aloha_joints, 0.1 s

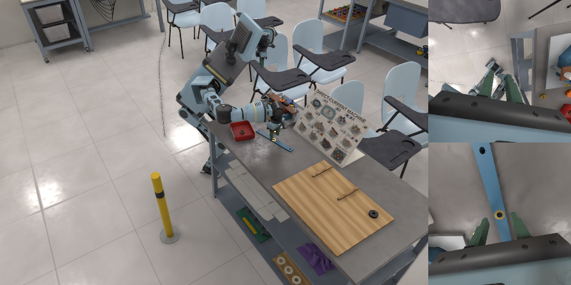R joints 139 50 -99 83 -82 92 55, 595 -348 43, 0 0 -100, -38 -93 0, 48. L joints 156 56 -76 135 130 -103 119, 309 217 184, 1 0 -100, 53 -85 1, 25. Torso joints 253. Base. Camera 956 -1867 1395, -34 66 -67, 91 42 -4
[2.727, 0.974, -1.319, 2.361, 2.278, -1.802, 2.077, 0.22, 2.425, 0.876, -1.722, 1.454, -1.432, 1.604, 0.955, 0.43, 0.253, 0.000, 0.000, 0.000]

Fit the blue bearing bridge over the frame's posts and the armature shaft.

[2.729, 0.973, -1.318, 2.361, 2.279, -1.803, 2.078, 0.22, 2.433, 0.876, -1.753, 1.463, -1.432, 1.583, 0.953, 0.43, 0.253, 0.000, 0.000, 0.000]
